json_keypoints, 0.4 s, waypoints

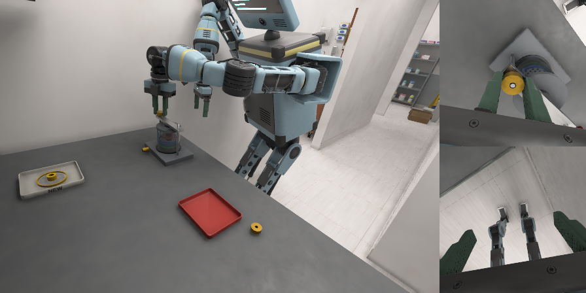R 359 -71 118, 0 0 -100, 0 -100 0, 110. L 574 33 154, 0 1 -100, -75 66 0, 29. Base. Camera 747 882 461, -43 -78 -46, -90 42 12
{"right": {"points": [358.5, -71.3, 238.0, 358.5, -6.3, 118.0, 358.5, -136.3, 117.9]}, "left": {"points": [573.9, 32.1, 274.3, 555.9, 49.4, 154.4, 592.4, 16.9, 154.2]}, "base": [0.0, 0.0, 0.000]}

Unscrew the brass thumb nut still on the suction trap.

{"right": {"points": [358.4, -71.2, 238.1, 358.5, -6.2, 118.2, 358.5, -136.2, 118.1]}, "left": {"points": [573.8, 32.5, 275.3, 564.5, 36.3, 155.3, 583.7, 30.0, 155.3]}}
